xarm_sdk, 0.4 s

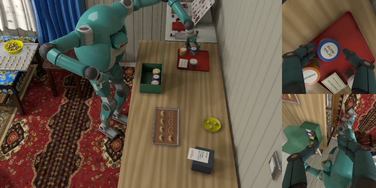R 335 -381 252, -3 61 -79, -79 -50 -35, 52, tips 0 -35 146, 12 34 147, -12 34 147. L 521 454 54, 20 15 -97, 95 -25 16, 72, tips 0 45 146, 12 -44 147, -12 -44 147. Base. Camera 1277 -1428 1573, -39 58 -71, 83 55 0
right.set_servo_cartesian([335.4, -380.6, 252.3, -155.9, 30.0, -45.4])
right.set_gripper_position(349)
right.move_thumb(0.0, -35.1, 145.7)
right.move_index(11.5, 33.8, 146.8)
right.move_middle(-11.5, 33.8, 146.8)
left.set_servo_cartesian([521.5, 454.3, 53.7, 170.6, -11.0, 77.0])
left.set_gripper_position(488)
left.move_thumb(0.0, 45.3, 145.6)
left.move_index(11.5, -44.3, 146.8)
left.move_middle(-11.5, -44.0, 146.7)
base.move(0.0, 0.0, 0.0)

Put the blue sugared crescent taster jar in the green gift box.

right.set_servo_cartesian([335.1, -380.8, 252.6, -155.8, 30.0, -45.4])
right.set_gripper_position(352)
right.move_thumb(0.0, -35.4, 145.8)
right.move_index(11.5, 34.4, 146.7)
right.move_middle(-11.5, 34.4, 146.7)
left.set_servo_cartesian([521.3, 454.2, 48.8, 170.6, -11.0, 77.0])
left.set_gripper_position(424)
left.move_thumb(0.0, 40.4, 145.5)
left.move_index(11.5, -39.4, 146.8)
left.move_middle(-11.5, -39.2, 146.7)
